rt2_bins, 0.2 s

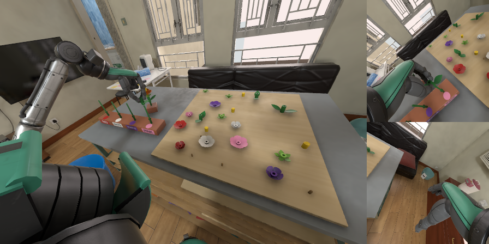R 482 -323 1134, 0 0 -100, 100 0 0, 96, tips 15 -12 123, 21 106 124, 4 106 125, -13 107 122, -28 104 102. L 333 510 1017, 8 -8 -99, -99 -11 -7, 7, tips 15 -35 125, 23 -58 126, 6 -57 125, -10 -42 61, -22 -40 55. Base. Head 45 30. Camera 166 64 1215, 48 61 -62, 69 -71 -16

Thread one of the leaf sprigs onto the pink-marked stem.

0 128 128 128 128 128 128 0 128 128 128 128 128 128 128 128 128 128 128 128 128 128 128 128 128 126 128 128 128 255 128 128 128 128 128 128 128 128 128 128 128 128 128 128 128 128 128 128 128 128
